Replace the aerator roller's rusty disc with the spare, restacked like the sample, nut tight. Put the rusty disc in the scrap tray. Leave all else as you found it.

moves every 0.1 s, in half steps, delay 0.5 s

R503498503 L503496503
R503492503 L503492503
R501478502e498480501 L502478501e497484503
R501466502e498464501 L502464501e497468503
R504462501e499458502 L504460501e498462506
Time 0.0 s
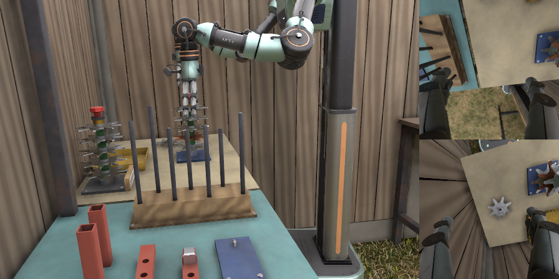C515 R466532649500600500492500400126t500425646i512574647m488574647e542501649 L484543503500600500508500600126t500575645i512426647m488426647e561501497

R506474502e499470502 L505472504e498474506
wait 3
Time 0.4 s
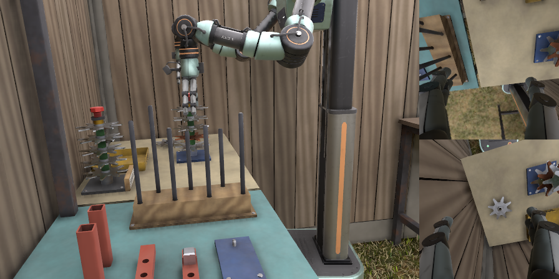C515 R466529649500600500492500400126t500425646i512574647m488574647e541500650 L483540503500600500508500600126t500575645i512426647m488426647e561500497

hold
R501496502 L502496501
R503496503t500506500i500494500m500494500 L508498502
Rt500512500i500488500m500488500 L521502506
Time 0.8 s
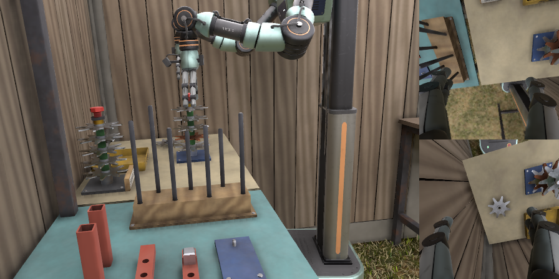C515 R466525649500600500492500400126t500425646i512574647m488574647e542493649 L484535504500600500508500600126t500575645i512426647m488426647e561494497

L536508511
Rt500510499i500490499m500490499 L558516515
Rt500507500i500489500m500489500 L576522518
Rt500506500i500489500m500489500 L591528522
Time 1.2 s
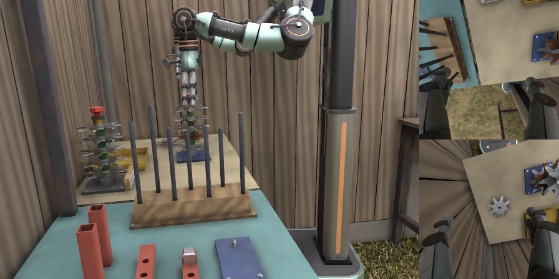C515 R466525649500600500492500400126t500425646i512574647m488574647e541493649 L484535503500600500508500600126t500575645i512426647m488426647e561494497

Rt500505500i500488500m500488500 L600534527
Rt500506500i500489500m500489500 L604536528
Rt500507500i500489500m500489500 L604536528
Rt500508500i500488500m500488500 L604538528
